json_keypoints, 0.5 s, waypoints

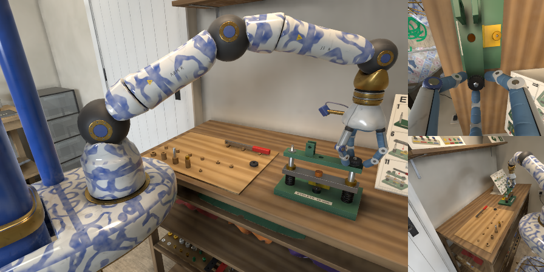R 542 -378 153, 1 1 -100, 92 -39 0, 38, tips 0 -27 146, 24 13 147, -23 13 147. Base. Camera -104 -559 464, 59 72 -38, 76 -65 -6
{"arm": {"points": [541.1, -379.0, 272.7, 515.1, -366.5, 152.7, 568.6, -389.1, 152.8], "thumb": [0.0, -27.2, 146.2], "index": [23.6, 13.2, 146.7], "middle": [-23.4, 13.2, 147.0]}, "base": [0.0, 0.0, 0.000]}

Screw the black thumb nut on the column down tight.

{"arm": {"points": [541.2, -379.0, 272.2, 526.3, -371.2, 152.2, 557.6, -384.4, 152.3], "thumb": [0.0, -19.8, 146.8], "index": [16.5, 9.3, 146.8], "middle": [-18.4, 10.2, 147.0]}}
